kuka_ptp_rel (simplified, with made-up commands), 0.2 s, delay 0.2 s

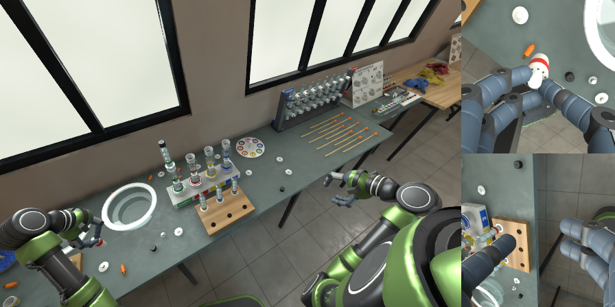R joints 59 4 134 67 -104 136, 391 -432 1108, 37 17 -91, -83 -38 -41, 41, tips 0 -29 145, 12 28 147, -12 28 147. L joints 37 4 125 37 -111 127, 416 404 1016, -4 4 -100, 82 -57 -6, 0, tips 0 9 145, 12 -14 147, -12 -3 145. Torso joints 687. Base. Camera 110 -15 1692, 66 -12 -74, -18 -98 0

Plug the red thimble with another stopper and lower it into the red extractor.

R: GRIP(40.8)
L: PTP_REL {A1 -6.73, A2 3.29, A3 -0.35, A4 -0.26, A5 0.10, A6 3.27}
